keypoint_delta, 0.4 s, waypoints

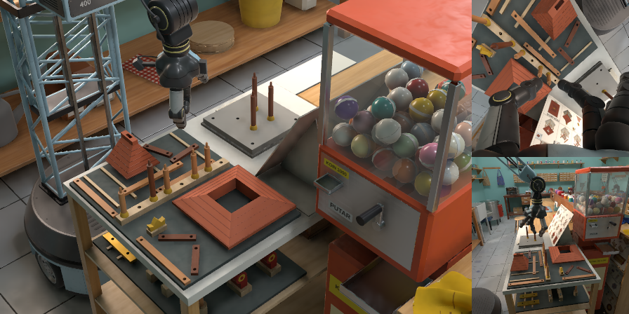R -149 992 1445, 1 100 7, 14 -7 99, 28, tips 0 -27 176, 30 124 157, 0 25 178, -30 124 157. Camera 2041, -1 62 79, 100 2 0

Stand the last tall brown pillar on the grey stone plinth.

R430522392499499502493500494t500500500i500500500m500499500r500499501
